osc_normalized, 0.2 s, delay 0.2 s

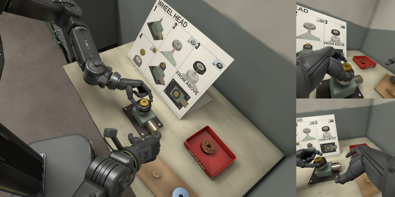R 464 -169 944, 9 70 -71, 99 -13 0, 45, tips 12 -1 105, 13 79 105, 5 36 62, -9 34 55, -18 33 50. L 500 -40 911, 35 -78 -51, -94 -29 -20, 24, tips 13 -13 105, 13 -64 105, 5 -37 62, -8 -34 55, -18 -33 50. Base. Camera 374 -377 1458, 21 53 -82, 96 -25 9

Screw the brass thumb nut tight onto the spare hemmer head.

[0.001, -0.002, -0.001, 0.000, 0.000, 0.000, -0.13, 0.000, 0.000, 0.000, 0.000, 0.000, 0.000, 0.000, 0.000, 0.000, 0.000, 0.000, 0.000, 0.000, 0.000, 0.000, 0.001, -0.004, -0.002, -0.185, -0.008, 0.137, 0.36, 0.000, 0.000, 0.000, 0.000, 0.000, 0.000, 0.000, 0.000, 0.000, 0.000, 0.000, 0.000, 0.000, 0.000, 0.000, 0.000, 0.000, 0.000]
